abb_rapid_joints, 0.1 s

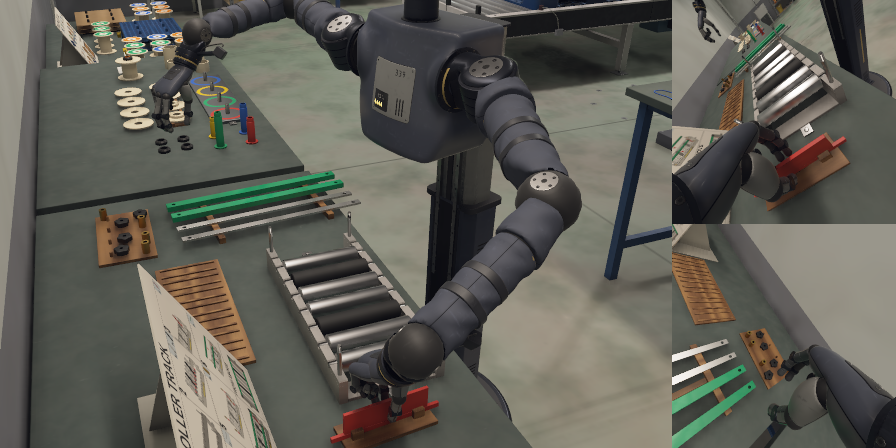R joints 62 105 -66 116 97 -47 -4, 419 -461 233, 0 0 -100, 97 26 0, 42, tips 15 18 125, 24 75 126, 6 75 126, -10 40 66, -21 39 59. L joints 68 61 -90 58 128 -81 -115, 484 443 46, 0 0 -100, 19 98 0, 25, tips 15 -27 125, 24 -67 125, 7 -66 125, -10 -40 66, -21 -39 60. Torso joints 772. Base. Camera 1006 1072 830, -50 -72 -49, -82 57 -2
T_ROB_R: MoveAbsJ [61.9,104.6,-66.5,115.8,96.9,-46.6,-3.7], vmax, fine, tool0;
T_ROB_R: g_MoveTo 41.7;
T_ROB_R: Set_thumb [15.1,18.1,125.0];
T_ROB_R: Set_index [23.9,74.6,125.5];
T_ROB_R: Set_middle [6.4,75.1,125.7];
T_ROB_R: Set_ring [-9.8,39.9,66.0];
T_ROB_R: Set_little [-21.4,38.7,59.5];
T_ROB_L: MoveAbsJ [67.8,61.3,-89.8,57.7,127.7,-81.2,-115.0], vmax, fine, tool0;
T_ROB_L: g_MoveTo 24.7;
T_ROB_L: Set_thumb [15.1,-26.7,124.5];
T_ROB_L: Set_index [23.6,-66.6,125.5];
T_ROB_L: Set_middle [6.6,-66.3,125.2];
T_ROB_L: Set_ring [-10.1,-40.4,66.3];
T_ROB_L: Set_little [-21.3,-39.1,59.7];
Set_torso [772.0];
Set_base [0.0,0.0,0.0];

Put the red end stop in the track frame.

T_ROB_R: Set_thumb [15.3,17.4,125.0];
T_ROB_R: Set_middle [6.4,75.8,125.7];
T_ROB_R: Set_ring [-9.9,40.0,65.6];
T_ROB_R: Set_little [-21.2,38.7,59.5];
T_ROB_L: MoveAbsJ [67.9,61.2,-89.8,57.6,127.6,-81.3,-115.0], vmax, fine, tool0;
T_ROB_L: Set_thumb [15.0,-26.6,124.5];
T_ROB_L: Set_middle [6.6,-66.4,125.3];
T_ROB_L: Set_ring [-10.2,-40.4,66.5];
T_ROB_L: Set_little [-20.6,-39.1,59.6];
Set_base [-0.1,0.0,0.0];
